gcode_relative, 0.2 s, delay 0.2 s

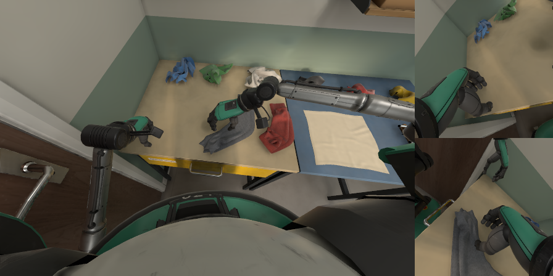R 384 -111 856, 0 0 -100, 19 98 0, 44, tips 15 18 124, 21 76 125, 4 77 125, -13 77 121, -28 79 110. L 375 168 859, -1 -1 -100, -100 4 1, 42, tips 15 -19 124, 21 -75 125, 4 -76 125, -13 -76 122, -27 -78 109. Base. Head -8 57. Camera 103 -9 1321, 46 -7 -88, -13 -99 1

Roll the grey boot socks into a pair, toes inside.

T1 G91 G1 X-11.2 Y12.4 Z-10.9 A0.0 B0.2 C7.0 S43.7
T2 G91 G1 X0.0 Y0.0 Z0.0 A0.0 B0.0 C0.0 S42.1
